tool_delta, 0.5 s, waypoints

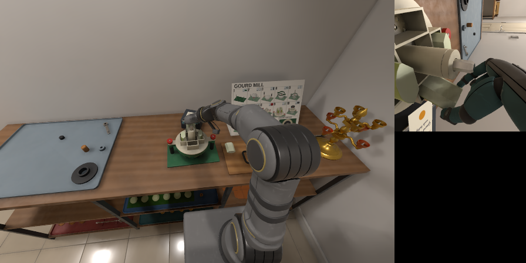R -34 487 519, -8 75 65, -99 1 -13, 27, tips 13 12 105, 13 65 105, 6 37 55. Base. Head -6 47. Camera 660, 0 73 68, 100 0 0

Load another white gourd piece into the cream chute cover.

R517501497499529500485t500506499i501494499m500500500 B500500500 E499500
